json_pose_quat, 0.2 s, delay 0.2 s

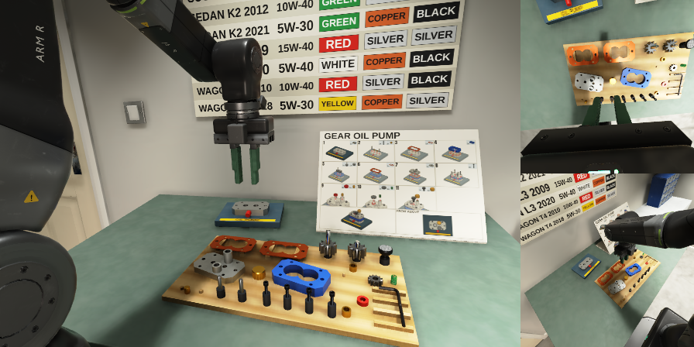R 468 -130 231, 0 1 -100, -6 -100 -1, 24. Base. Camera -94 -308 410, 93 25 -28, 24 -97 -5
{"arm": {"position": [0.468, -0.130, 0.231], "rotation": [0.003, -1.000, 0.030, 0.001], "gripper": 0.024}, "base": [0.000, 0.000, 0.000]}

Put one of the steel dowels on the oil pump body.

{"arm": {"position": [0.400, -0.102, 0.164], "rotation": [0.003, -0.999, 0.032, 0.001]}}
